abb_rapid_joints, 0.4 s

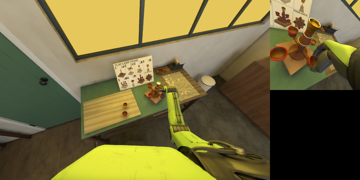R joints 18 9 75 -61 18, 574 -252 944, -8 3 -100, 95 -30 -8, 36, tips 15 20 124, 23 72 125, 7 71 125, -10 43 56. Torso joints 930. Base. Camera 121 2 1674, 56 2 -83, 3 -100 0
MoveAbsJ [17.8,9.3,74.6,-61.4,17.5], vmax, fine, tool0;
g_MoveTo 36.2;
Set_thumb [15.0,20.4,124.3];
Set_index [23.5,72.0,125.1];
Set_middle [6.8,71.2,125.5];
Set_ring [-10.0,42.7,55.6];
Set_torso [930.2];
Set_base [0.0,0.0,0.0];

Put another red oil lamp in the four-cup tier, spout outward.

MoveAbsJ [18.1,9.4,72.9,-60.1,17.5], vmax, fine, tool0;
g_MoveTo 21.2;
Set_thumb [15.8,31.6,122.2];
Set_index [22.9,66.2,124.1];
Set_middle [5.8,64.2,122.5];
Set_ring [-10.0,42.8,55.5];
